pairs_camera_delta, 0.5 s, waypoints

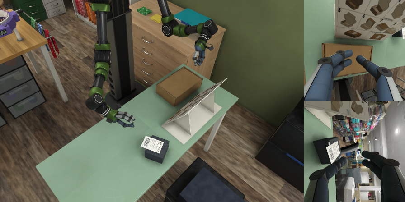R -114 123 1224, 93 34 -17, 8 -62 -78, 33, tips 0 -26 146, 12 25 147, -12 25 147. L 296 -248 1436, -11 89 44, -69 25 -68, 8, tips 0 13 145, 12 -12 147, -12 -12 147. Base. Camera 1204, 2 -64 -77

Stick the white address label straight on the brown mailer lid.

R: position x=+10 y=+27 z=-18 rotation rx=-1.1 ry=+2.2 rz=-1.9 grip=-2 index index_x=+0 index_y=+0 index_z=+0 middle middle_x=+0 middle_y=+0 middle_z=+0 | L: position x=+0 y=+0 z=+0 rotation rx=+0.0 ry=+0.0 rz=+0.0 grip=+1 thumb thumb_x=+0 thumb_y=+0 thumb_z=+0 index index_x=+0 index_y=+0 index_z=+0 middle middle_x=+0 middle_y=+0 middle_z=+0 | base forward=+0 left=+0 turn_left=+0.0
